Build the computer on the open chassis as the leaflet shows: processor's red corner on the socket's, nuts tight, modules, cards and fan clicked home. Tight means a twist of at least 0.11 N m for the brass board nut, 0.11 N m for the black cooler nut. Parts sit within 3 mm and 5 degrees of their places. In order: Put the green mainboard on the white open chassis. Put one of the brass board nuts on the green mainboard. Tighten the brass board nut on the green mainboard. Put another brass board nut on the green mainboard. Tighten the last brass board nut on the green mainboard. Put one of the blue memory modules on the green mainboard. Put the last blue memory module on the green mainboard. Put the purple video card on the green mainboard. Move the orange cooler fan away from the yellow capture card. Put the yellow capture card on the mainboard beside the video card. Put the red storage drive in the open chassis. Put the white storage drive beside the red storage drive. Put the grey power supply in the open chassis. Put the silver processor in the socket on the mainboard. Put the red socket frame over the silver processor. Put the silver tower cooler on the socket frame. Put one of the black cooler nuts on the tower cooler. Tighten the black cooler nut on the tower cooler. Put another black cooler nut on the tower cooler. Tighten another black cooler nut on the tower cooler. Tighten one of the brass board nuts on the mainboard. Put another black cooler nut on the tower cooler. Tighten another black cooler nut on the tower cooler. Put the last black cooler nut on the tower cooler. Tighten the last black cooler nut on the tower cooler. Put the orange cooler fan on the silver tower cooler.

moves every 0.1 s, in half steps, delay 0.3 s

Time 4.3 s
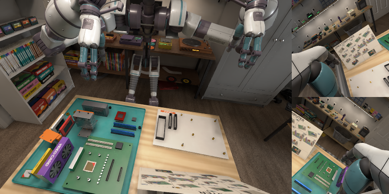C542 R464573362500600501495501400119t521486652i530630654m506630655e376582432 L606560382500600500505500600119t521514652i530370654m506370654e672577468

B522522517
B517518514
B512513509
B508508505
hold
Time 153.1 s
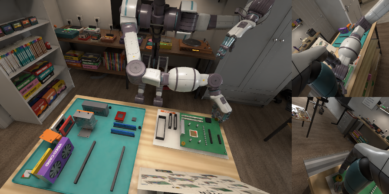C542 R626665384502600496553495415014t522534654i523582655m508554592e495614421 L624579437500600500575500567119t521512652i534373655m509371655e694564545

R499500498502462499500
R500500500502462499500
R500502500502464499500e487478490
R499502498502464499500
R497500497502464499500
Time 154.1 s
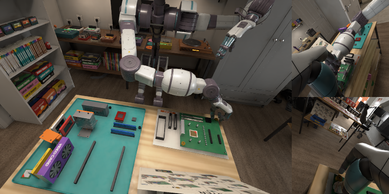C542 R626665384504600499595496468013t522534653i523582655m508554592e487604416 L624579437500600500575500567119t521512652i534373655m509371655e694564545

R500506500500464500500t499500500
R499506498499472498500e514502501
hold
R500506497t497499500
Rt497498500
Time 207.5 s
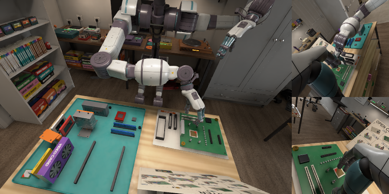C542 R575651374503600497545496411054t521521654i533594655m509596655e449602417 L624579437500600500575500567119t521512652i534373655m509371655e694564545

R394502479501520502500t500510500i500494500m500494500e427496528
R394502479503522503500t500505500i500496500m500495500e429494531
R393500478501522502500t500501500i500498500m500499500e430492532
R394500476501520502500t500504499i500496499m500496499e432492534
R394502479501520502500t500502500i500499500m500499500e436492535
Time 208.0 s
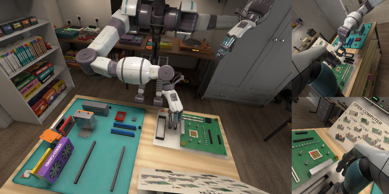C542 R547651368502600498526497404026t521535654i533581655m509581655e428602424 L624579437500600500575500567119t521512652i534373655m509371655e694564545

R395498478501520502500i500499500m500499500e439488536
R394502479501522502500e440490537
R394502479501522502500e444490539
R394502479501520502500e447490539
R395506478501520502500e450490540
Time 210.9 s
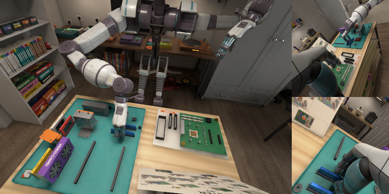C542 R481666354500600499482499402020t521538654i533578655m509578655e392602450 L624579437500600500575500567119t521512652i534373655m509371655e694564544

Rt500506500m500495500
Rt500506500i500494500m500495500
Rt500506500i500494500m500495500
Rt500506500i500494500m500495500
Rt500502500m500494500
Rt500507497i499496498m500498498
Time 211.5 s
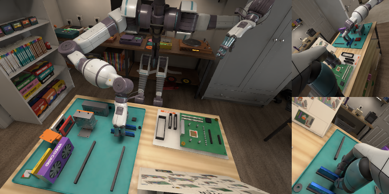C542 R481666354500600499482499402007t521544654i534572655m509573655e392603450 L624579437500600500575500567119t521512652i534373655m509371655e694564544

Rt502518493i498492496m500494496
Rt503529489i497488495m499490494
Rt504530488i497486495m499488494
Rt503528488i497486494
R501498502i497485494m499487494
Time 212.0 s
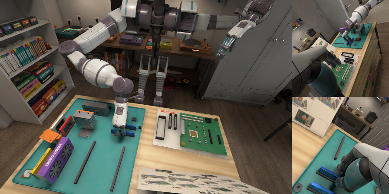C542 R481666354500600499482499402002t521547653i533569655m509570654e392603450 L624579437500600500575500567119t521512652i534373655m509371655e694564544

R500492500
R500484500i498485494
R500480500e499484496
R500482500
hold
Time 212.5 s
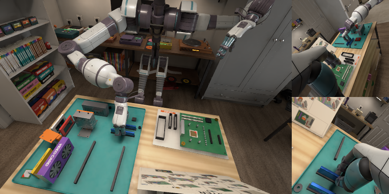C542 R481665354500600499482499402001t521548653i533569655m510570654e392602450 L624579437500600500575500567119t521512652i534373655m509371655e694564544

R500500500
hold
hold
R504484502
R510468502
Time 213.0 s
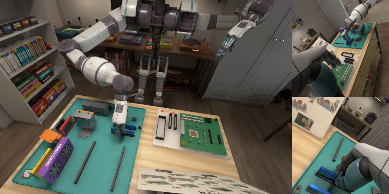C542 R481662354500600499482499402001t521548653i534568655m510570654e392600449 L624579437500600500575500567119t521512652i534373655m509371655e694564545

R528456508
R551454517
R576458522e536492459
R591468528t504527489m498487493e548498452
R598482530e558508451
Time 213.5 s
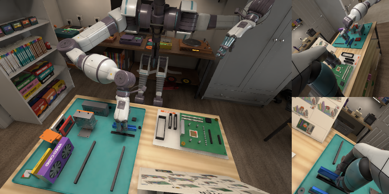C542 R485655355500600499482499402001t521548653i534568655m510570654e393599448 L624579437500600500575500567119t521512652i534373655m509371655e694564545

R601490530500502500500e567512452
R601494530e571514454
R599498532e576516457
R599500532498500501500e580518459
R601500530e583516459
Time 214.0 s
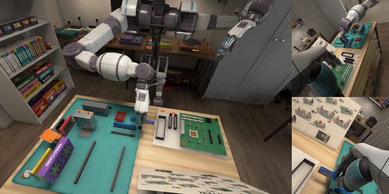C542 R510649363500600499481499402001t522548653i534568655m510570654e406600436 L624579437500600500575500567119t521512652i534373655m509371655e694564544

R602502532e586516462
R601500530500502500500e588514465
R599500532e592512470
R601500533e593512474
R599500532498500501500e596512477
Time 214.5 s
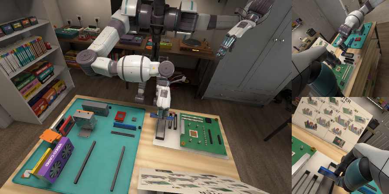C542 R538649371500600498481498402001t522548653i534568655m510570654e427604425 L624579437500600500575500567119t521512652i534373655m509371655e694564544

R599502532e597512482
R599502532e597510484
R599502532499500498500e598506489
R595506530e593502493
R584508526497502500500e582476486
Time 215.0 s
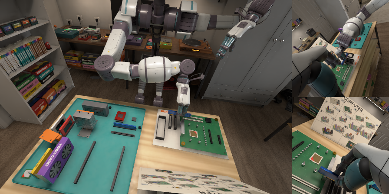C542 R565649380499600497480497402001t522548653i534568655m510570654e453607418 L624579437500600500575500567119t521512652i534373655m509371655e694564544

R564522520e561478488
R543532514e538500499
R519534507e516514507
R504526502e502512506
R500514500
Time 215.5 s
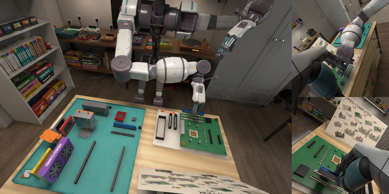C542 R586653387499600496479496402001t522548653i534568655m510570654e476605415 L624579437500600500575500567119t521512652i534373655m509371655e694564544

R500506500
hold
hold
hold
R498502501497500500500
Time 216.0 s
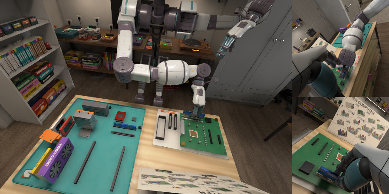C542 R588657387499600496479496402001t522548653i534568655m510570654e478607416 L624579437500600500575500567119t521512652i534373655m509371655e694564544

R498506501496500501500t505527489
R498510501496500501500
R498510501496500501500
R498512501
R500510500
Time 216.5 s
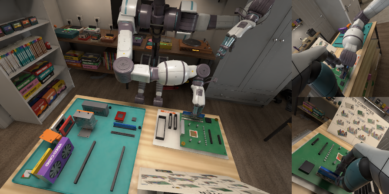C542 R588658387499600494479494402001t522548653i534568655m510570654e478608416 L624579437500600500575500567119t521512652i534373655m509371655e694564544

R500510500
R500512500
R500514500
R500518500
R500520500500500500500
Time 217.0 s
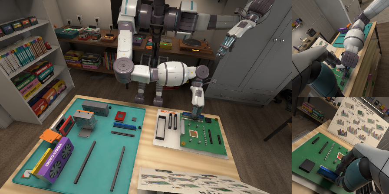C542 R588660387499600492479492402001t522548653i534568655m510570654e478609417 L624579437500600500575500567119t521512652i534373655m509371655e694564544

R500520500
R499522498t503528488
hold
R500502497500500500500
R499502498
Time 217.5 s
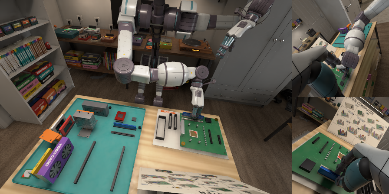C542 R588661387499600492479492403001t522548653i534568655m510570653e478610417 L624579437500600500575500567119t521512652i534373655m509371655e694564544

hold
L500500500
hold
hold
R500508500
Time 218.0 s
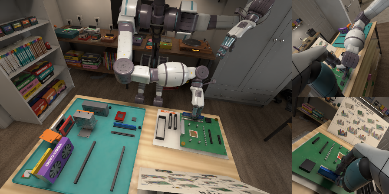C542 R588661387499600492479492403001t522548653i534568655m510570654e478610417 L624579437500600500575500567119t521512652i534373655m509371655e694564544

R498512501
R497514500501500502500
R499518498
R499522498
R497526500
R497530500
R499532498
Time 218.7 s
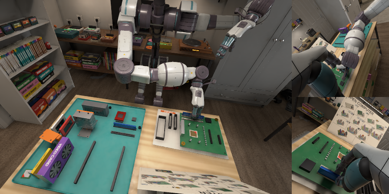C542 R588661387499600491479491403001t522548653i534568655m510570653e478610417 L624579437500600500575500567119t521512652i534373655m509371655e694564545

hold
hold
R499530498
R499532498
hold
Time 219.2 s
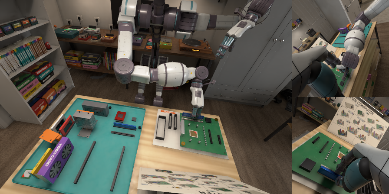C542 R588662387499600491479491403000t522549653i534569655m510570653e478611418 L624579437500600500575500567119t521512652i534373655m509371655e694564545

hold
R499532498
hold
Rt502520492i497489496m499490496
R499526498t501507498i499496499m499497499
R499518498t500499500i500501500m499500500
R499512498m500501500
R500500500t500499500
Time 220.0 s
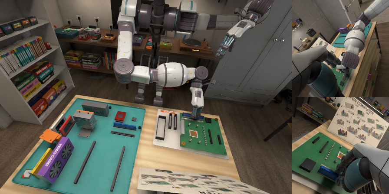C542 R588662387499600491479491403001t521549652i534569655m510570653e478611418 L624579437500600500575500567119t521512652i534373655m509371655e694564545

R498494501i500501500m501501500
Rt500498500i500503500m500503500e500492497
Rt500493500i500509500m500507500
Rt500491500i499508499m499508500
Rt500494500i499505499m499505500
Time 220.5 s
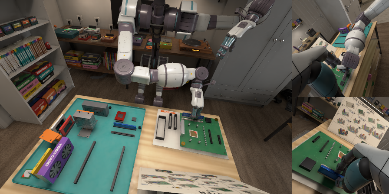C542 R588663387499600492479492403006t521546653i535571655m510573654e478611418 L624579437500600500575500567119t521512652i534373655m509371655e694564544

Rm499501501
R500498500m500498500
R500486500m500498500
R497470500m500499500
R478458495
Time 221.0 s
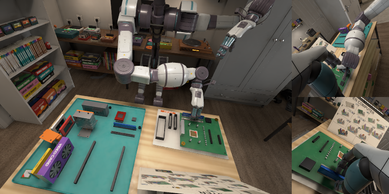C542 R587662387499600492479492403021t521538653i534579654m509580654e478610417 L624579437500600500575500567119t521512652i534373655m509371655e694564545

R453454490502500499500e453476490
R423466483e424476493
R404478479503500500500e405482499
R395490478e396488506
R395494478503498500500e395488512
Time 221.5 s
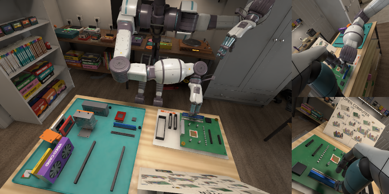C542 R581653386499600492479492403020t521538653i534579654m509578654e473607416 L624579437500600500575501567119t521512652i534373655m509371655e694564545

R395498478e395488518
R395500478e396490525
R394500476503500500500e398488528
R394502476e399484532
R394502479503498500500e401484538
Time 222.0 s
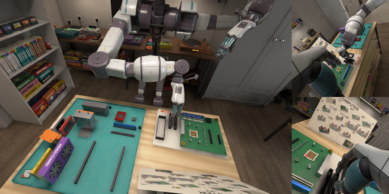C542 R553651380499600494480494402020t521538653i534579654m509578654e446603418 L624579437500600500575500567119t521512652i534373655m509371655e694564545

R395498478e405482543
R395502478503498500500e408482546
R395502478e412480548
R395502478e416480552
R395504478503500500500e421482555
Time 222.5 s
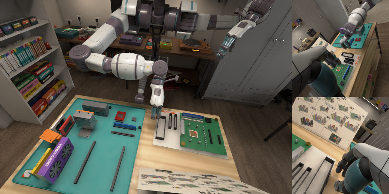C542 R524651374499600495481495402020t521538653i534579654m509578654e418599428 L624579437500600500575500567119t521512652i534373655m509371655e694564545

R395510478e425484557
R398516478e432486556
R412522482502498499500e444492552
R432526487e459498542
R460528492e479504525
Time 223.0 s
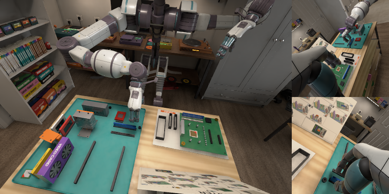C542 R496652368499600497482497402020t521538653i534579654m509578654e396594442 L624579437500600500575500567119t521512652i534373655m509371655e694564545

R481524495
R496516498
hold
R500500500
hold
